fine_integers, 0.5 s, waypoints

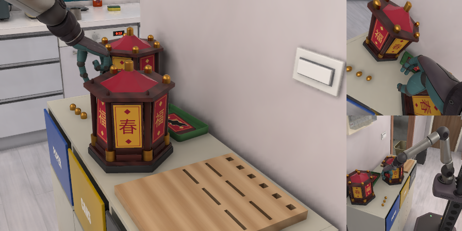R 541 229 1058, 0 0 -100, 100 5 0, 33, tips 15 23 125, 24 71 125, 6 70 126, -10 41 66, -22 39 60. Base. Camera 155 -830 1450, 48 77 -42, 85 -52 2
54052,22861,105828,-21627,-22782,49,3296,1462,2256,12453,2443,7091,12511,627,7012,12570,-1020,4066,6552,-2164,3876,5967,0,0,0

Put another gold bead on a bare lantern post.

52444,30790,94221,-21517,-22888,18,3341,1474,2264,12455,2440,7096,12509,629,7005,12573,-1024,4071,6539,-2083,3894,5898,0,0,-3
